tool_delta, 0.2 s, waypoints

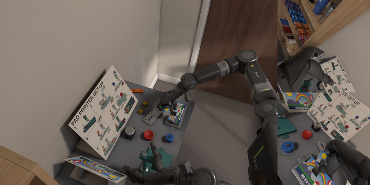R 128 1024 702, 0 98 -17, -100 0 1, 18, tips 17 23 107, 17 68 108, 6 45 63, -10 43 56, -22 42 51. L -16 704 297, -52 23 82, 75 -32 57, 96, tips 15 12 123, 21 -106 124, 4 -106 125, -13 -107 122, -28 -104 102. Base. Camera 1903, -2 77 63, 100 3 0

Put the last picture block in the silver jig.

R524497502497500520485t500506497i501492497m500500500r500500500l501499501 L500500500500500500500 B500500500
